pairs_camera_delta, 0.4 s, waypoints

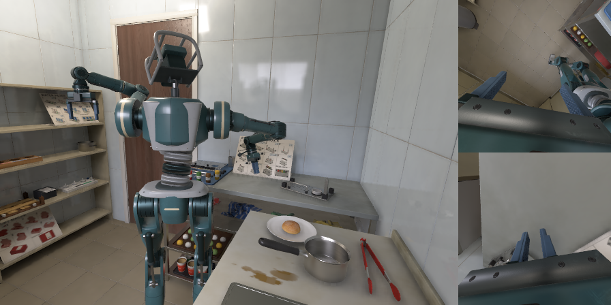R 180 125 1474, 22 97 -1, -32 8 94, 23. L -727 -178 1130, -3 98 22, 100 1 8, 110. Base. Camera 519, 3 -98 -22

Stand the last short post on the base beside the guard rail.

R: position x=-131 y=-8 z=+84 rotation rx=+2.6 ry=-25.2 rz=+5.8 | L: position x=+0 y=+0 z=+0 | base forward=+0 left=+0 turn_left=+0.0
